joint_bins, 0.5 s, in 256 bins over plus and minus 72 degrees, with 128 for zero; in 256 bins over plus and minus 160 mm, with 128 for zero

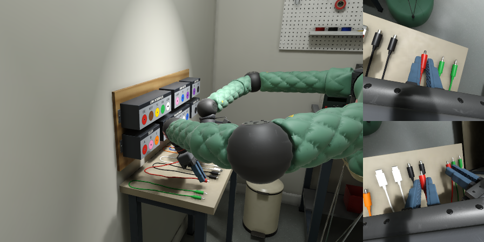R joints 84 24 -94 103 -75 59 -112, 668 155 855, -24 49 -84, 0 86 51, 12. L joints 90 51 -103 103 -68 94 -124, 667 267 821, -51 -5 -86, -9 100 0, 12. Torso joints 588. Base. Camera 424 1116 1321, 34 -89 -30, -93 -36 1

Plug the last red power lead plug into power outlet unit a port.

141 127 131 132 131 137 141 0 144 141 134 139 125 135 130 0 129 128 128 128
